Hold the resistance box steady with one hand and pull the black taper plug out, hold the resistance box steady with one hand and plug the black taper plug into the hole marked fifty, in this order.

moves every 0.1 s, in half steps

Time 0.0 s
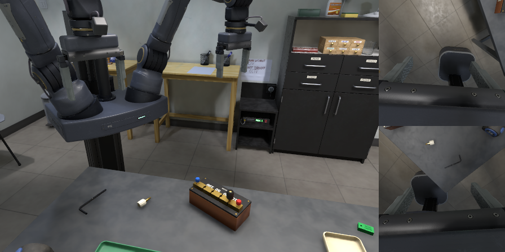C526 R445546391500600500424500435110e379475432 L534550455500600500424500435110e495477521

R498498502500500500460 L498498502
R514502496498496498460 L491504489496500496500
R537506490497490494460 L480512468491498491500
R562512481495484491500 L470520447484496486500
R584518474492480487460 L459528428480496480500
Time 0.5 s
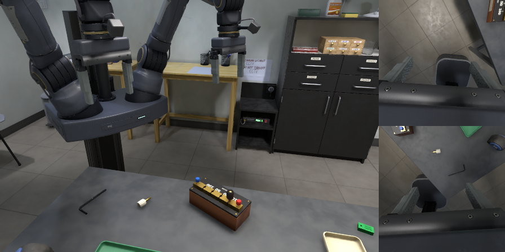C526 R455548388505600498430502429083e384477429 L530553446508599492425501434110e493476521

R595524473492476487460 L454534419477496476500
R599530472490474485460 L454538415475496475500
R599534470490474483472 L458542412473496475500
R597536473492476485500 L460542416473496475500
R597544473492474485500 L460548414473496475500
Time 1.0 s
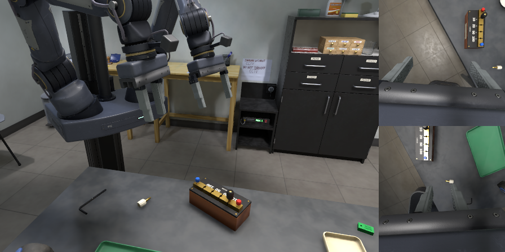C526 R483558380519598494449504414034e400485419 L518565422531590470428502431110e487476510

R594548473490474485500 L466552415475496477500
R590552475490476485500 L470554417475494477500
R588556478492478485500 L475556420475494477500
R582562478492478485500 L479560422477496476500
R578570479492480487500 L485566423477496476500
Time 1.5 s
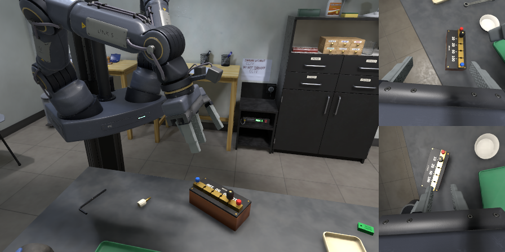C526 R507574373533594493470503405034e416500411 L511582400550573454432501427110e467483484

R572570481492482487500 L490566429477496478500
R563568485493482489500 L495560438480496480500
R551558488493484491500 L498550450484498484500
R537544492495490493500 L502536464488498487500
R522526497 L502522480491500493500
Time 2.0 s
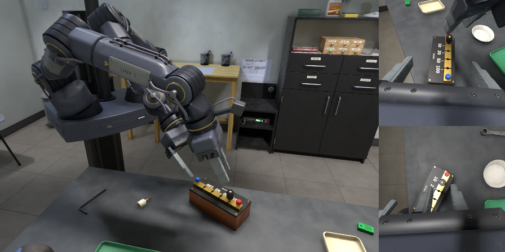C526 R521590369541591493483501402034e427517407 L510596386561559446434500425110e433511463

R506510501498498498500 L499508492496500496500
hold
hold
R500500502
hold
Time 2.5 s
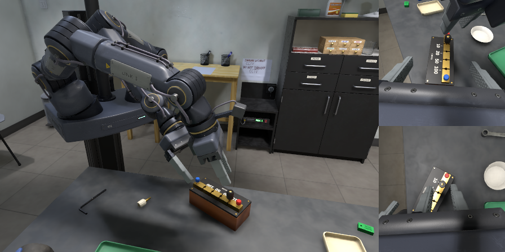C526 R521590369542591493483500401034e428518407 L510597385561557446434500425110e430516461

hold
L502496504
hold
L500498504
hold
hold
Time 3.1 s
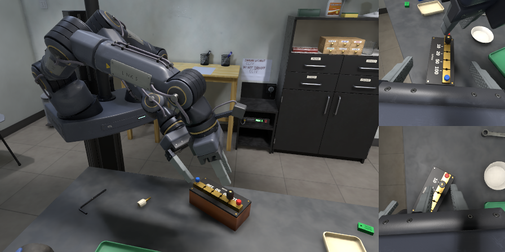C526 R521590369542591493483500401034e428518407 L510596385561557446434500425110e429516461

R504510502 L507516495
R508524501 L516534486
R510536499 L526550479
R510538499 L529554476500502500484
R510536499 L528552479
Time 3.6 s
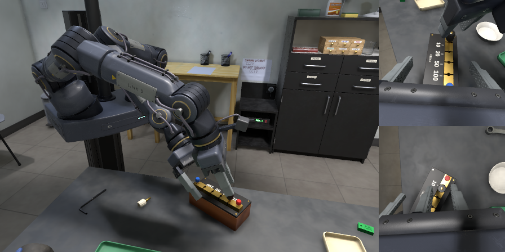C526 R524599368542591493483500401034e431524406 L516608380561558446433500425110e432527456

R508530501 L522544479498500500472
R506522501 L516532484
R504514502 L511522491
R500508504 L508510497
hold
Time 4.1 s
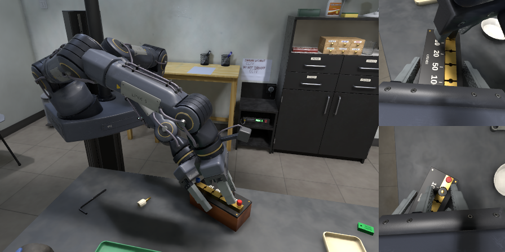C526 R525604368542591493483500401034e433528406 L519614376561557445434499425082e437535452

hold
L502504504500500500460
L502504504500500498460
R500498502 L502504504500500498460
hold
L504502502500500500460
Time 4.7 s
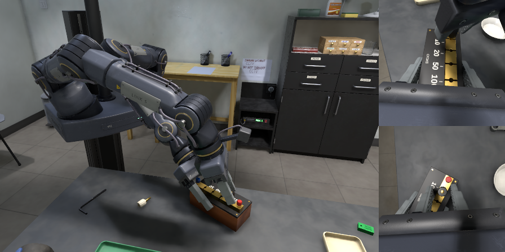C526 R525604368542591493483500401034e433528406 L519615377561557445433500425070e436536452

L502502502500500500490
L502504502500500500490
L502510502502500502490
L502518502504500504500
L500524502505500505500
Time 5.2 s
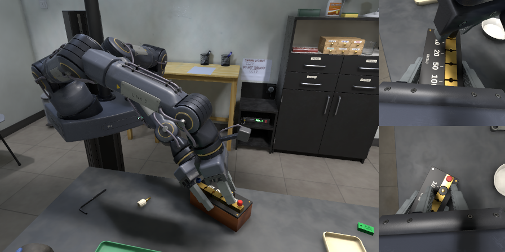C526 R525603368542591493483500401034e433528406 L520615376561557446434500425070e439534452

L500530504505500507500
Le540488495
hold
L500530504505500505500
hold
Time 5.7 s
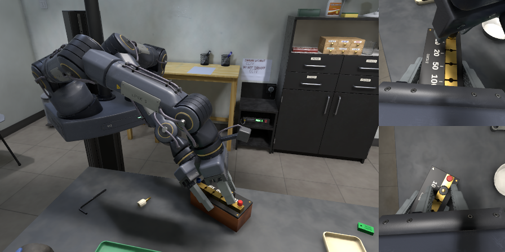C526 R525604368542591493483500401034e434529406 L520615376561558446434500425070e442532452

hold
R504498496500500500490
R505498493500500500466
R505500495
hold
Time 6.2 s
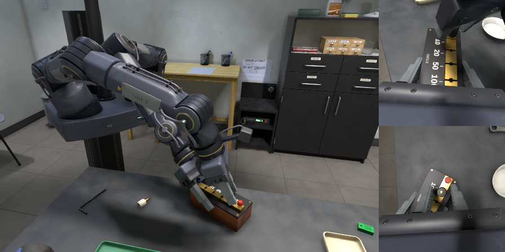C526 R526603367542591493483500401030e434530406 L520615376561558446434500425070e442532452

hold
hold
hold
hold
R500496500 L500532504
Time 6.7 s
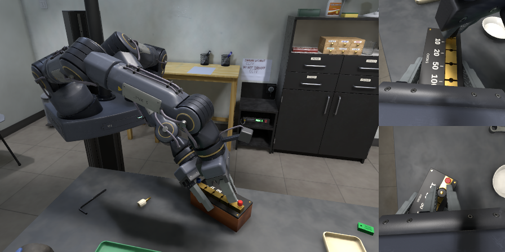C526 R526604367542591493483500401017e434530406 L520615376561559446434500425070e443531452

R500492500 L500536504
R500488500
R500484500
R500478500
R500472500
R500468500
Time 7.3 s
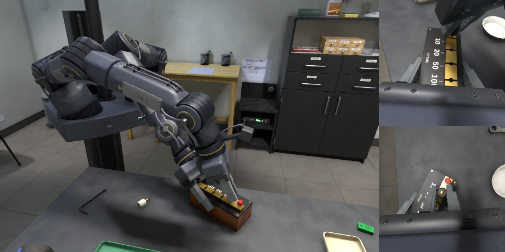C526 R526602367541591493483500401017e434530407 L520615376560559446434500425070e443530452

R500472500
R500492502
hold
hold
R500500500
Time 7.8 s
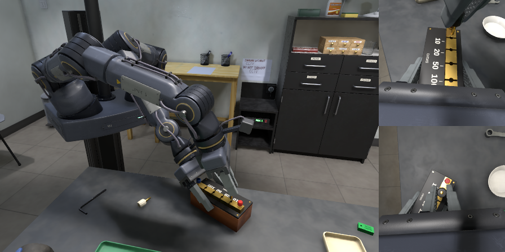C526 R526598367542591493483500401017e434528407 L520615376560559447434500425070e444530452

hold
L500526504500500502500
L500508504498500498500
L500500502496500496512
L500498502
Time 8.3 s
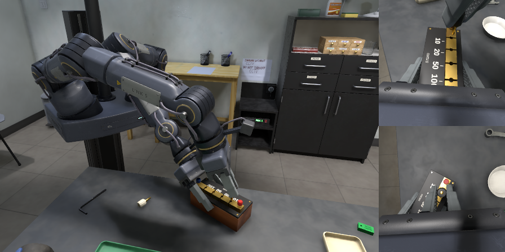C526 R526599367542591493483500401017e434528407 L520615376560559446434500425070e441531452

hold
L502498502498500496500
hold
hold
R493498509 L493500505
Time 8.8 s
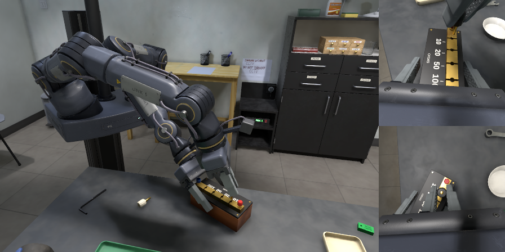C526 R526598367542591493483500401017e434527407 L520615377561558446434500425082e439534452

R480498520 L480500516
R469496528 L469500530
R462498535 L464498534
R465500532e469468494 L467498532
R473504525 L475500527
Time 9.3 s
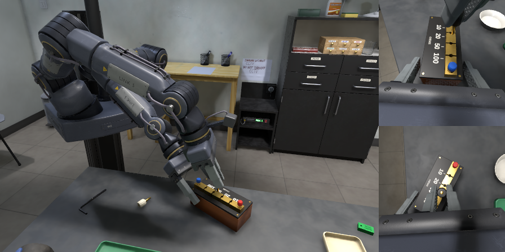C526 R517598374542591493483500401017e426516406 L511615384561557446434500425082e422542456

R484506518 L484500518500500500460
R495504509 L495500509500500500460
R500504504 L498498504500500500460
R500502502
L500500502500500500460
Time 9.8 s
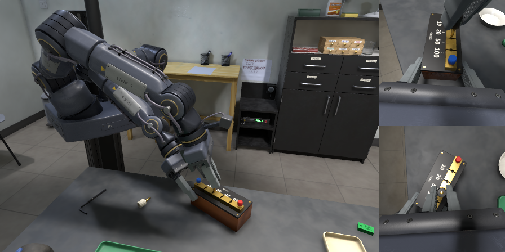C526 R516600376542591493483500401017e424515405 L510615385561557446434500425070e419543458

L500500502500500500490
L500500502500500500490
L500500502500500500490
hold
hold
hold
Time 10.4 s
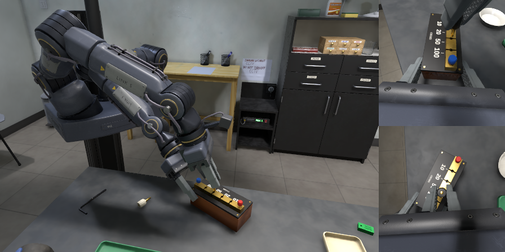C526 R516600376542591493483500401017e424515405 L510615385561557446434500425070e419542458

hold
hold
R500498504
hold
R500496504
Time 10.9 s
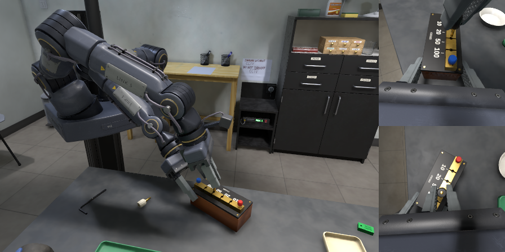C526 R516599376542591493483500401017e424515406 L510615385561557446434500425070e419542458

hold
hold
hold
Re497510492
Re492514487
R498500502e490516485
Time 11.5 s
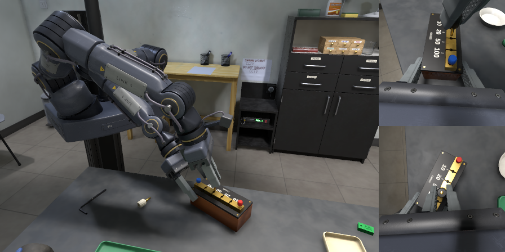C526 R516599376542591493483500401017e423516404 L510615385561558446434500425070e419542458

R498502502e495512491
R498504504e500508496
R498506504
R498508502
R498512502
